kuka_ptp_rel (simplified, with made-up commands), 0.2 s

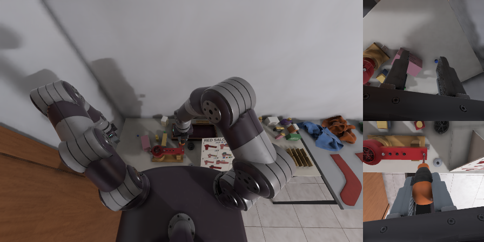R joints -34 8 38 105 0 29 -156, 327 -6 1089, 0 0 -100, 19 -98 0, 29. L joints 38 36 21 101 1 23 -86, 362 423 1018, 0 -1 -100, 74 68 -1, 46. Torso joints 870. Base. Head 0 56. Camera 13 2 1734, 56 0 -83, 0 -100 0

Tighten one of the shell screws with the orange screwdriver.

R: PTP_REL {A1 0.05, A2 -0.03, A3 0.01, A4 0.04, A5 -0.01, A6 -0.02, A7 -0.04}
R: GRIP(17.5)
